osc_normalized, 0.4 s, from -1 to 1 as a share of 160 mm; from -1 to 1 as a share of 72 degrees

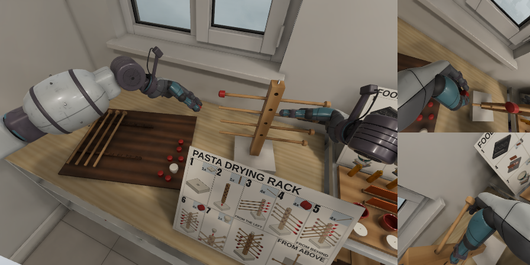R 734 -144 256, 42 82 -38, 68 -57 -46, 119, tips 21 -14 152, 30 130 153, 6 130 154. L 704 189 230, -5 -85 -52, -83 -25 50, 13, tips 21 -43 153, 34 -75 154, 9 -76 154. Base. Head 17 48. Camera 190 23 684, 64 19 -74, 29 -96 0

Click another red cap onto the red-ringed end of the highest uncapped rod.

[0.000, 0.000, 0.000, 0.000, 0.000, 0.000, -0.99, 0.000, 0.000, 0.000, 0.000, 0.000, 0.000, 0.000, 0.000, 0.000, -0.069, -0.121, 0.111, -0.291, 0.081, 0.111, 1.00, 0.001, 0.008, 0.002, 0.000, 0.000, 0.000, -0.005, 0.007, -0.008, 0.000, 0.000, 0.000, 0.000, 0.000]
